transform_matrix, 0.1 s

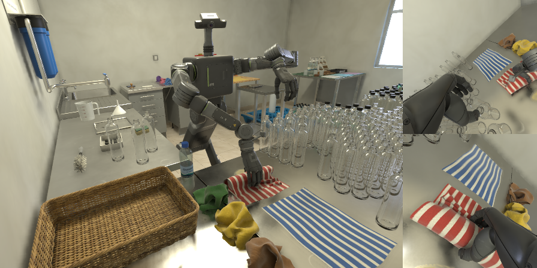R 549 -183 32, -25 4 -97, 95 -16 -26, 58, tips 15 7 124, 21 80 126, 4 81 126, -13 81 122, -28 90 109. L 503 54 363, 0 0 -100, -98 22 0, 45, tips 15 -17 124, 21 -77 125, 4 -77 125, -13 -77 121, -28 -79 110. Base. Camera 1122 -833 604, -77 51 -38, 57 82 -4
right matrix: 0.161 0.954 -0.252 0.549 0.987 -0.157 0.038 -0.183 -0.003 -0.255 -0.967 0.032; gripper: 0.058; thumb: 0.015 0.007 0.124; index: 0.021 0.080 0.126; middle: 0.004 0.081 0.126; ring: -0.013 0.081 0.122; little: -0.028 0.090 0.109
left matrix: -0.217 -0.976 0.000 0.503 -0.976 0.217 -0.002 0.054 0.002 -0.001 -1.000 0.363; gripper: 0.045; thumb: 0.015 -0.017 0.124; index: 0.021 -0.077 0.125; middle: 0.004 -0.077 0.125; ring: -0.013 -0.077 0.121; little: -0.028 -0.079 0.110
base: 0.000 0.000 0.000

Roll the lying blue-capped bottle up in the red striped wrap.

right matrix: 0.163 0.954 -0.253 0.548 0.987 -0.158 0.039 -0.183 -0.003 -0.255 -0.967 0.032; gripper: 0.044; thumb: 0.016 0.008 0.124; index: 0.021 0.075 0.126; middle: 0.004 0.075 0.125; ring: -0.013 0.076 0.122; little: -0.027 0.091 0.109
left matrix: -0.218 -0.976 0.001 0.503 -0.976 0.218 -0.002 0.054 0.001 -0.001 -1.000 0.363; thumb: 0.015 -0.016 0.124
